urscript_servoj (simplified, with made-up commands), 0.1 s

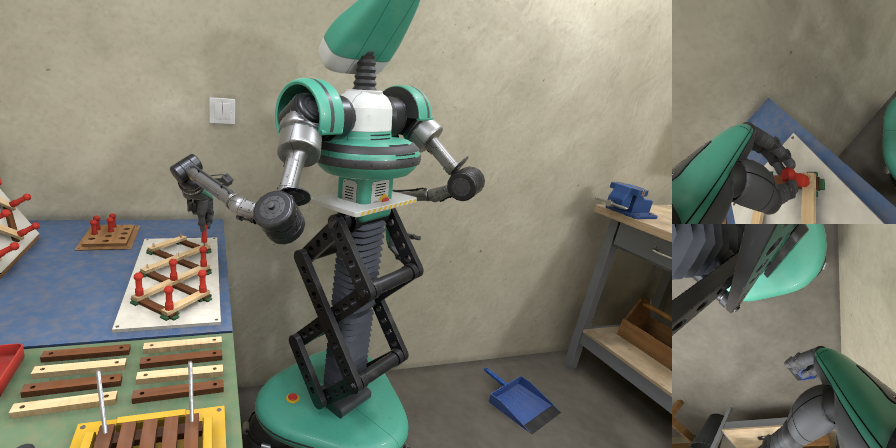R joints -55 10 0 132 0 -109 0, -55 -262 -18, -94 -18 -28, 29 -4 -95, 96, tips 15 -12 123, 21 106 124, 4 106 125, -13 107 122, -28 104 102. L joints -37 32 39 128 75 -77 -51, 276 361 93, 1 1 -100, -71 71 0, 12, tips 15 -33 124, 24 -59 126, 6 -60 125, -10 -43 56, -22 -42 51. Torso joints 317. Base. Camera -808 957 557, 64 -69 -34, -71 -70 9
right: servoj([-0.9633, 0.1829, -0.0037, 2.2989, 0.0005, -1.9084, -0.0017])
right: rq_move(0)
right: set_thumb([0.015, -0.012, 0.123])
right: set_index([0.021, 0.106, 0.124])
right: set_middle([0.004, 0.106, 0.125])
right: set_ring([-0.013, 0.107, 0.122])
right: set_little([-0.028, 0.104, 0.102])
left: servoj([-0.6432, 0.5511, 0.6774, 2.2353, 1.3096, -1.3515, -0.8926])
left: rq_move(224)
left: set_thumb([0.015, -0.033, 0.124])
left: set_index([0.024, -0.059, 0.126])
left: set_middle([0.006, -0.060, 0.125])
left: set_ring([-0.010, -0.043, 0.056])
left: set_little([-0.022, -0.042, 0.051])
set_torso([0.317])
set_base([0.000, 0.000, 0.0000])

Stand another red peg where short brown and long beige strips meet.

left: servoj([-0.6429, 0.5478, 0.6661, 2.2248, 1.3020, -1.3405, -0.9029])
left: rq_move(255)
left: set_thumb([0.016, -0.048, 0.119])
left: set_index([0.022, -0.050, 0.123])
left: set_middle([0.006, -0.053, 0.122])
left: set_little([-0.021, -0.041, 0.051])
set_base([0.000, 0.000, 0.0001])
